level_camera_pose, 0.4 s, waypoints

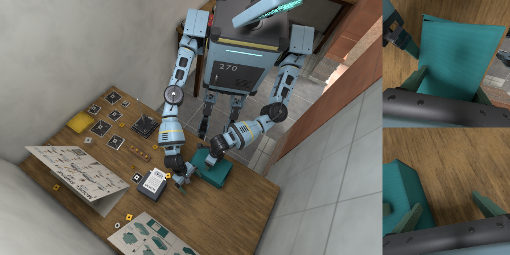R 63 1057 270, 46 85 -27, -68 14 -72, 110. L 162 1009 372, -6 100 -4, 53 7 85, 82. Base. Camera 1116, 5 86 50, 100 -6 0
R516764318546585473432514428110 L540752343494600496553507585082 B500500500

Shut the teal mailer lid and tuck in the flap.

R516765317546585473432514428110 L541753344496600500553502585079
